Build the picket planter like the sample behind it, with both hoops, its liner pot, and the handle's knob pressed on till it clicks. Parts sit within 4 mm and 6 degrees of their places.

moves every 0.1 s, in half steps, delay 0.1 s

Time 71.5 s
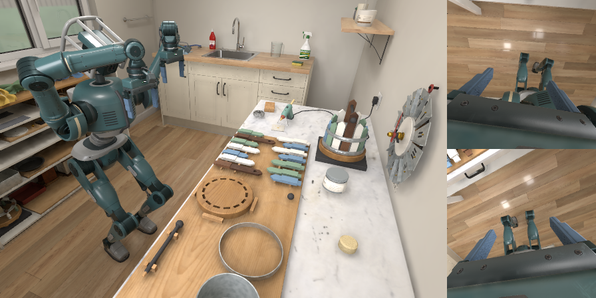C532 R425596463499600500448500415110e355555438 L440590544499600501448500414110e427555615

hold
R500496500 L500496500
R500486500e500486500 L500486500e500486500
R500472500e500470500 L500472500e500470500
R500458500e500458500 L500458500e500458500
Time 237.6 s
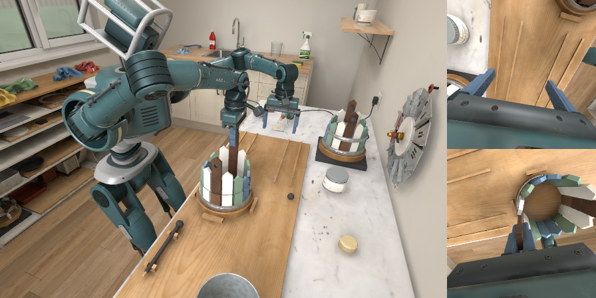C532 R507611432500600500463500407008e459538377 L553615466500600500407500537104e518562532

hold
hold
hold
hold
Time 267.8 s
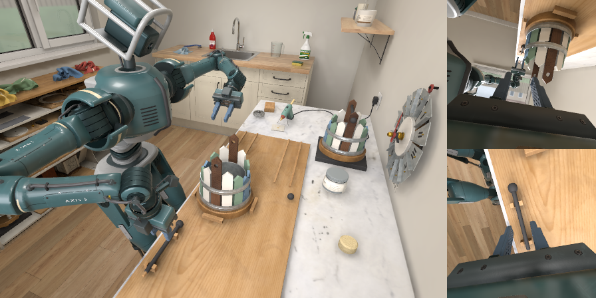C532 R457644359509597524593501463035e378582335 L494601459467547418593501463040e491574577

R500532504
hold
hold
hold
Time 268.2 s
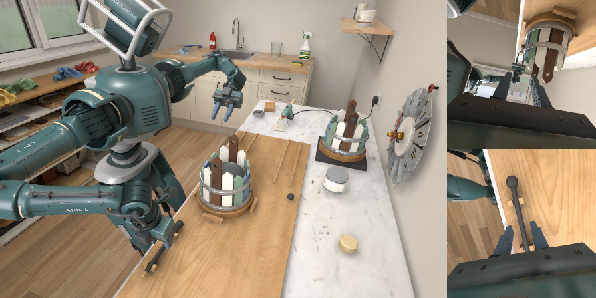C532 R457648359509597524593501463035e379582335 L494601459467547418593501463040e491574577

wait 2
R500510500
R500520500
R500524500
R500524500
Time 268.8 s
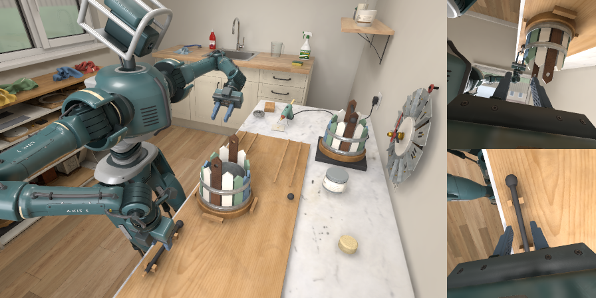C532 R457650359509597524593500463035e379582335 L494601459467547418593501463040e491574577

R500524500
R500522500
R500512500
hold
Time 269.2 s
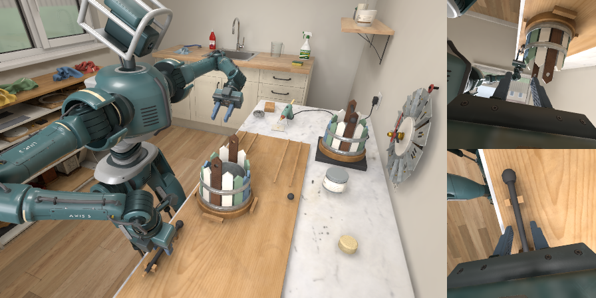C532 R457655359509597524593501463035e380582334 L494601459467547418593501463040e491574577

R500500500
R500500500500500500465
hold
hold
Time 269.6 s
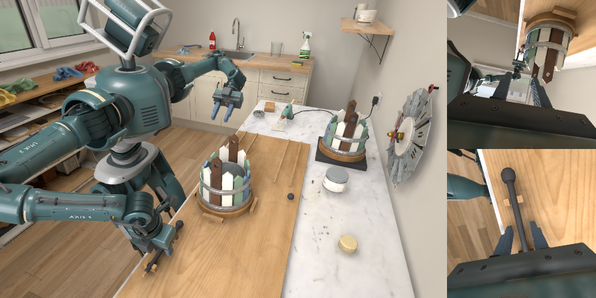C532 R457655359509597524593500463026e380582334 L494601459467547418593501463040e491574577

hold
hold
hold
hold
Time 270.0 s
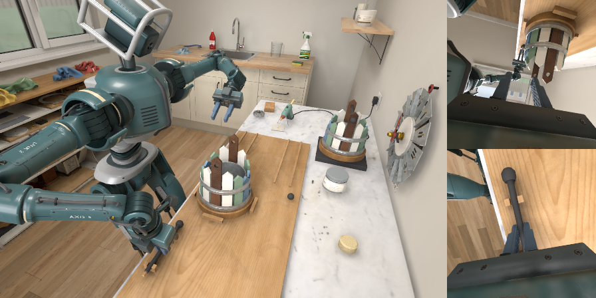C532 R457655359509597524593501464010e380582334 L494601459467547418593501463040e491574577

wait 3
R502488499
R502472499
R502452499
R500434504
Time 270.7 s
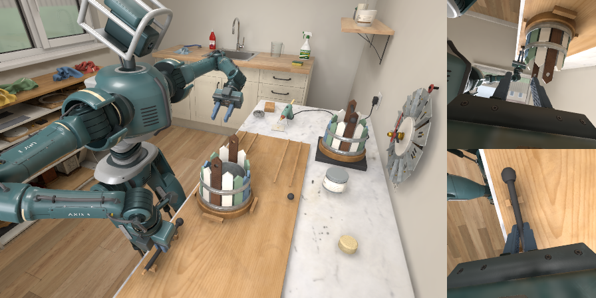C532 R457650359509597524593500463010e379582335 L494601459467547418593501463040e491574577

R503412518
R507398536
R515398556
R520406574
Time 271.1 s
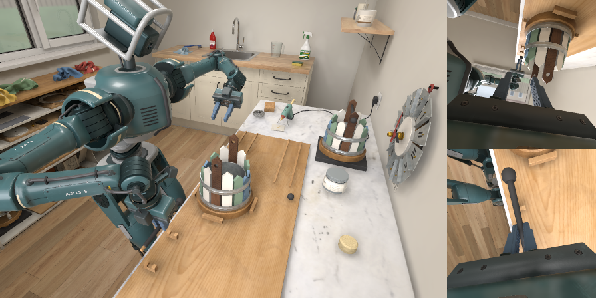C532 R459629366509597524593500463010e381580334 L494601459467547418593501463040e491574577

R528422588
R535440600e584444489
R540458609
R542468613
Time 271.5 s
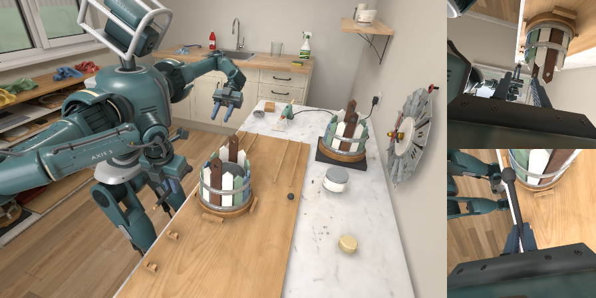C532 R466616386509597523593500463010e398569332 L494601459467547418593501463040e491574577

R544474614
R544474614e617434532
R544474614e616434545
R544476614e612442557
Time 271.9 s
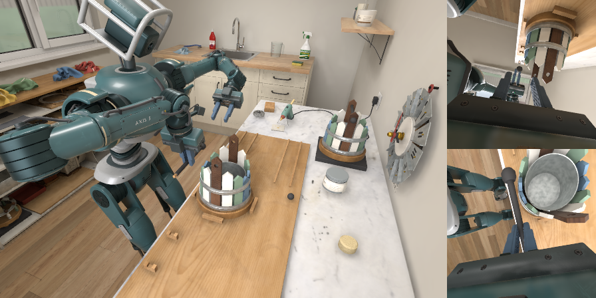C532 R475610410508597523593501463010e424555338 L494601459467547418593501463040e491574577

R542478604e599454560
R537480591e581462561
R529484570
R521490550
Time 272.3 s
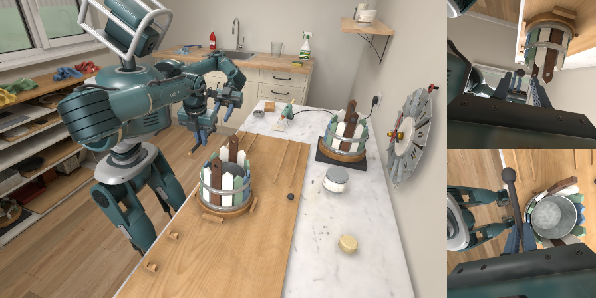C532 R482606430508597523593501463010e441546350 L494601460467547418593501463040e491574577

R513494527
hold
hold
hold
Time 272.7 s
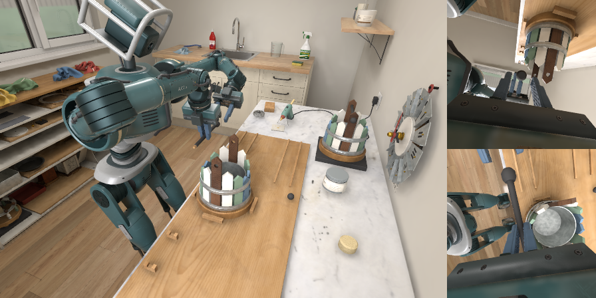C532 R484605433509597524593501463010e444546353 L494601459467547418593501463040e491574577

hold
L495506487
L491514476
L488518470502500499500
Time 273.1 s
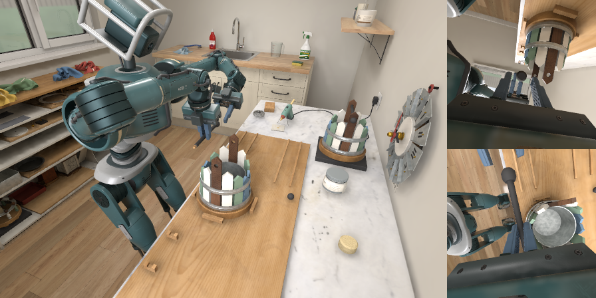C532 R484605433509597524593501463010e444546353 L493602458467547418593501463040e492574576

L490516474
L493510483
hold
hold
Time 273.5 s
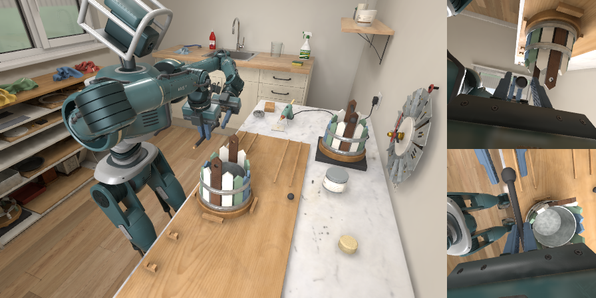C532 R484605433509597524593501463010e444546353 L492605453467548418593501463040e497572572

L500498500500500500460
hold
L500500500
hold
hold
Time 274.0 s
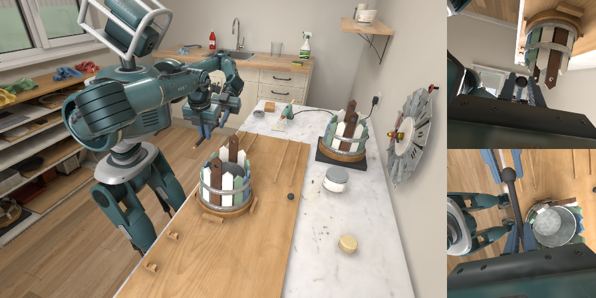C532 R484605433509597524593501464010e444546353 L492605453467548418593501463023e497572572

hold
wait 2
R500500500500500500520
hold
hold
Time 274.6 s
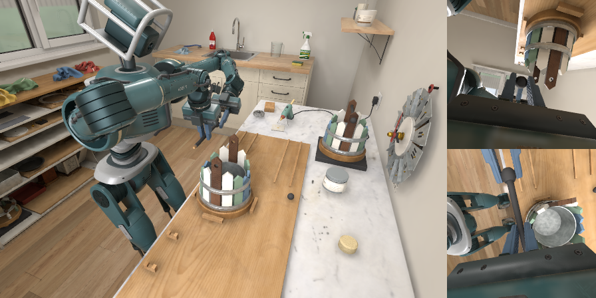C532 R484605433509597524593501464022e444546353 L491605453467548418593501463022e497572572

hold
hold
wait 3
R500476500 L509500522
R506452498500502500512 L522502545
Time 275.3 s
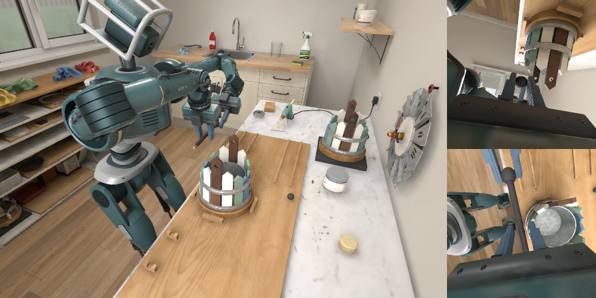C532 R484605433509597524593501464030e444545353 L492605454467548418593501463022e495573573

R533438491502506499500e492482507 L544506569
R567440485503510497500e502486512 L563512585
R596456478505516496500e517496515 L579516594
R612478474504520494500e528506517 L586518589500502500500
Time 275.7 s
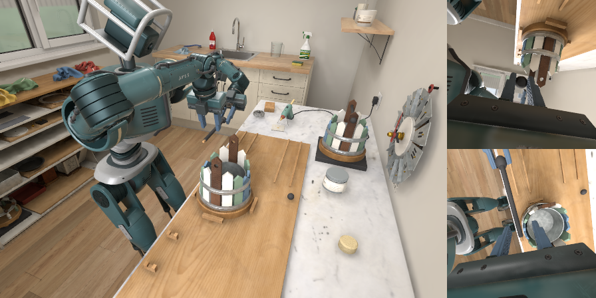C532 R493593431512596525591500459042e445543355 L502607469467547418593501463022e484578582

R615506470504520494500e535516519 L593518558
R615528470506520493500e539526517 L595514523
R611548472506520493500e540534515 L574510491
R606560474506520493500e541538516 L544506476
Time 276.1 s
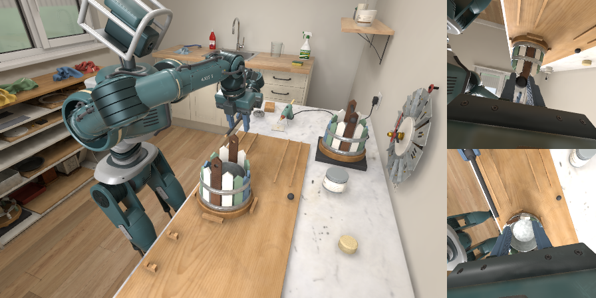C532 R517595425519595527584499446042e453548359 L521610479467547419593501462022e490577578

R596570476506518493500e540544515 L518502480
R590578478508518493500e537550513 L505500492
R585586480508520493500e536554514
R579592482509520495500e535556519
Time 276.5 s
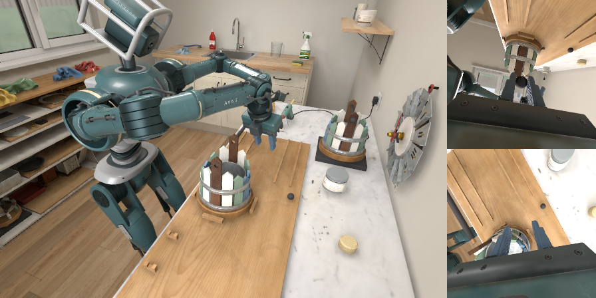C532 R537610420526592528576499435042e461558362 L525611476467548419593501463022e493576576

R575596484509518495500
R571598483508518493500
R565598490506516493500
R556594495505514496500
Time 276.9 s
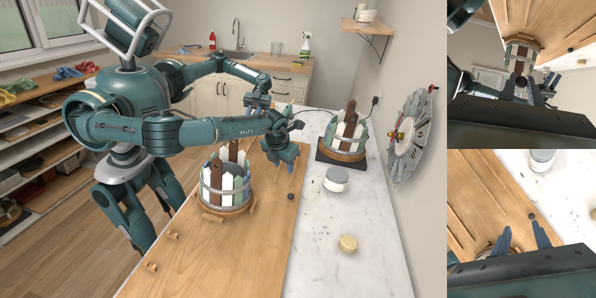C532 R553630416533590530566500425042e468572367 L525610476467548419593501463022e493577576

R541576506503508497500e524546534
R525552510
R512526508
hold
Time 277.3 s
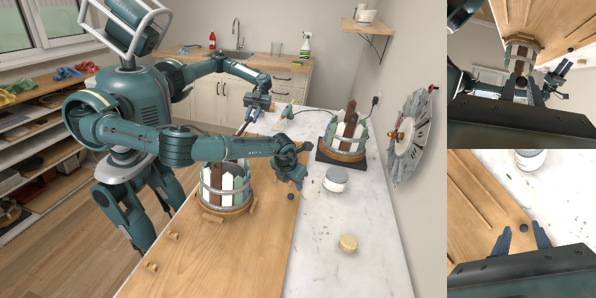C532 R560644417536589530563500422042e472579373 L525610476467548419593501463022e493576576

hold
hold
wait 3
R498500501
hold
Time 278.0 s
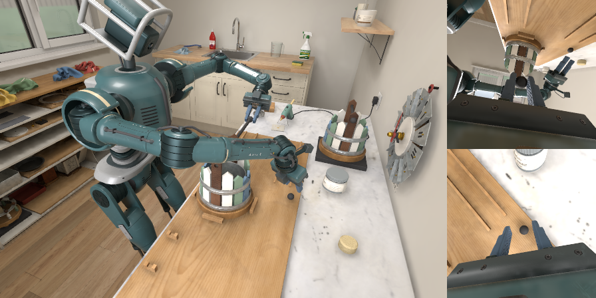C532 R560644417536588529563500422042e472579373 L525610476467548419593501463022e493576576

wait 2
R500502500500500500492 L499500498
R500508500 L498500494
R500512500 L496500491
R500512500 L496502489
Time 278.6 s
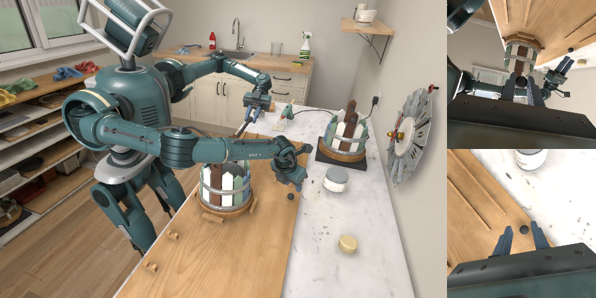C532 R560645417536588529563500422034e472580373 L525610475467548419593501463022e493576576

R500512500 L496500491
R500512500 L496500491
R500512500 L496500491
R500512500 L496500489
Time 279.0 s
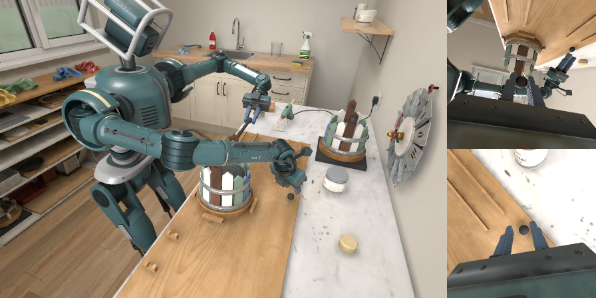C532 R560648417536588529563500422034e472581373 L524611473467548419593501463022e494576575

R501512502 L496500489
R501512502 L496500491
R500510500 L496500491
R500510500 L496500491
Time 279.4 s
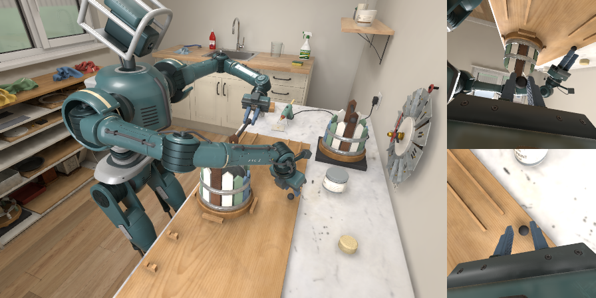C532 R560650417536588530563500422034e472583374 L523611471467548419593501463022e495576574

R500512500 L497500493
R500512500 L499500496
R500512500
R500512500
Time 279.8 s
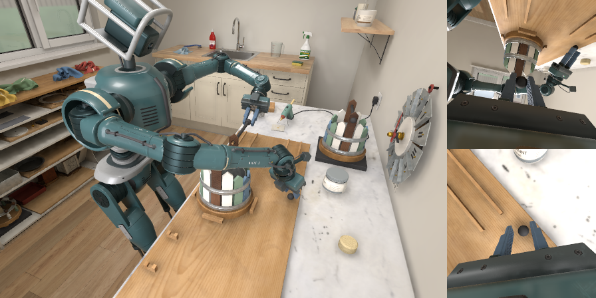C532 R560653417536588529563500422034e473585374 L522611470467548419593501463022e495576574

R500512500
R499512498
R500508500
R502504499
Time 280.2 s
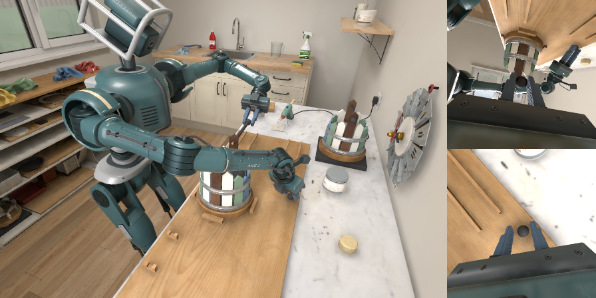C532 R560655417536588530563500422034e473586374 L522611470467548419593501463022e495576574

hold
hold
R498500501500500500466
hold
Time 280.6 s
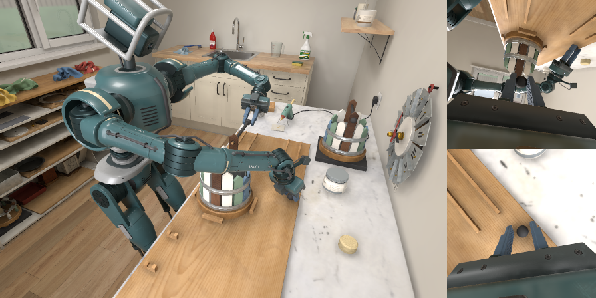C532 R561655417536588530563500422034e473586375 L522611470467548419593501463022e495576574

hold
hold
hold
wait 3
R500494500 L494500485
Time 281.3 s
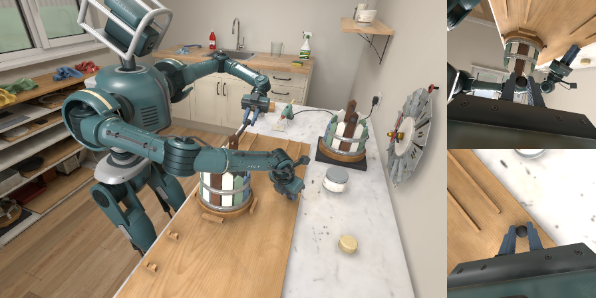C532 R560655417536588529563500422022e473586374 L522611470467548419593501463022e495576574

R500484500 L486500469
R499464498 L482500460
R498446494503504503500e496466489 L483498457
R493432471519524510500e487464471 L483498457
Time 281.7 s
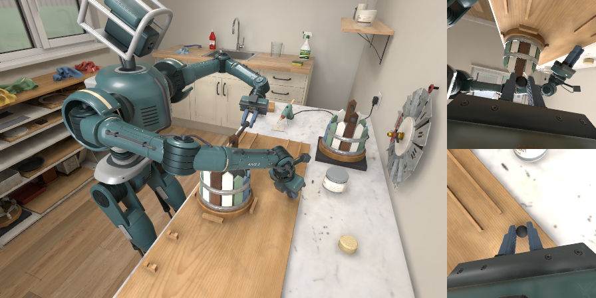C532 R560650417537588530562500422022e472582373 L520611463467548419593501463022e499575571

R488426440535546519500e472470449 L483500455
R469434420546560531500e454480432 L483500455
R450446416551568538500e447488424 L483500455e521500477
R431454422553570544500e432488419 L481500458e521504477
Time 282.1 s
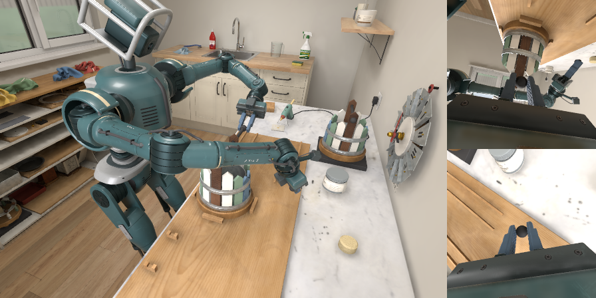C532 R556636404534585540529531409022e463577360 L516611454467548419593501463022e503574566

R417458429555568547500e421488419 L481500458e521502472
R406462434554566552500e410492423 L484500459e521504472
R401464438554566552500e404494430 L484500459e522504474
R399466445553564554500e398498437 L487500466
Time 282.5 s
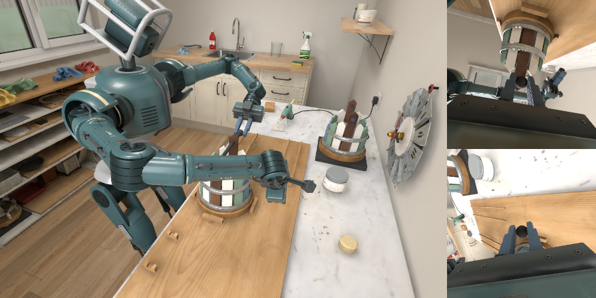C532 R538627389530577556469564429022e445575343 L512611445467548419593501463022e508575560

R397464450553562554500e395494446 L488500475
R397462461554562556500 L492500479
R395462472554560561500 L493500483
R391460491553556565500 L493498483
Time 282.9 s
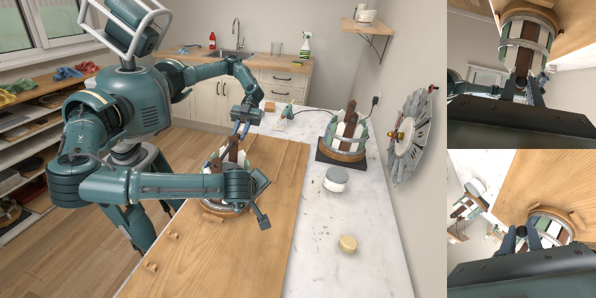C532 R516619379531564570421559481022e421574333 L510611439467547419593501463022e510574556

R390458509553552565500 L494500485
R396460525551546564500
R411468535544538558500e414504499 L499500498
R446488543530522540500
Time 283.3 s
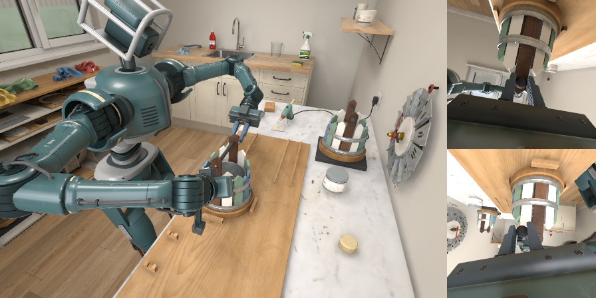C532 R494610381533551580406515529022e399575331 L509611437467548419593501463022e511574555

R482506543516510519500
R503512529
R504506509
hold
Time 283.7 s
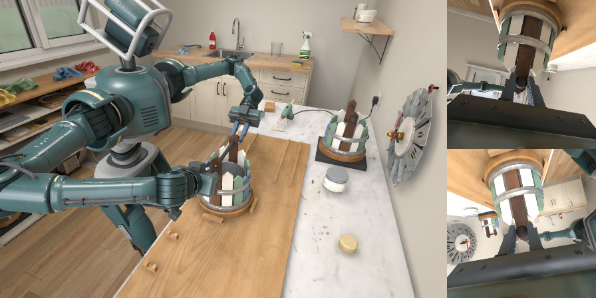C532 R490610388532546583407498537022e398576331 L509611437467548419593501463022e511574555

hold
hold
R501500504 L500500500
R502500506 L497500499
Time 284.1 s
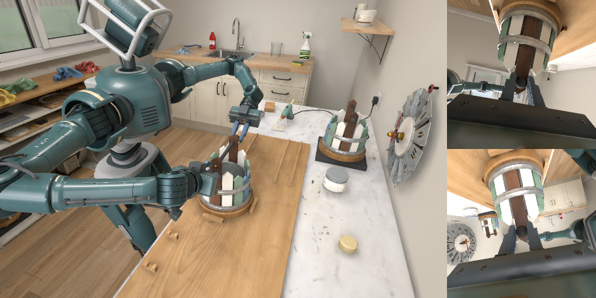C532 R490610388532546582407499537022e398576331 L509611437467548419593501463022e511574555

R502500506 L496500495
R504500505 L497500493
R502500506 L497500493
R502500506 L497500493
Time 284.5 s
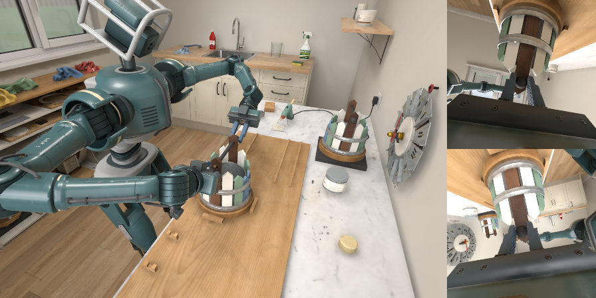C532 R491610390532547582407499537022e399575331 L508611436467547419593501463022e512573554

R502500506 L496500491
R502500506500498500500 L496500491
R503500507
R503500507
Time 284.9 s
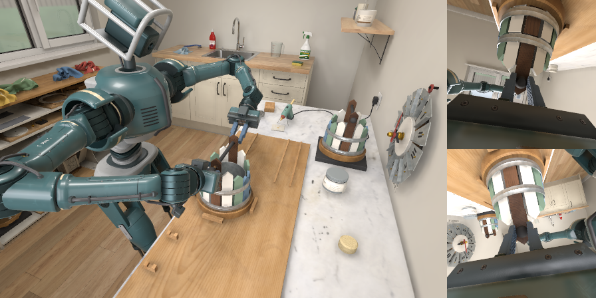C532 R491610391532547583407499536022e400575331 L508610435467547418593501463022e512573553

R504500509
R504500509
R504500509
R504500509
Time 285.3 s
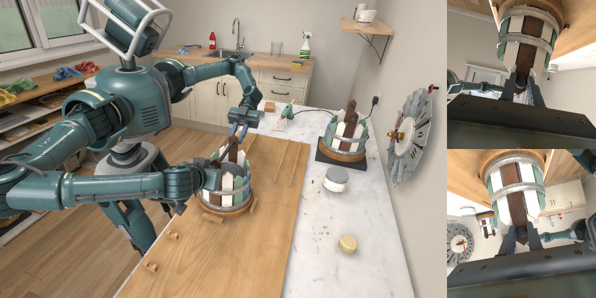C532 R492610393532547583407499536022e401575331 L508610435467547418593501463022e512573553

R499500498 L499500498500500500500
hold
hold
hold
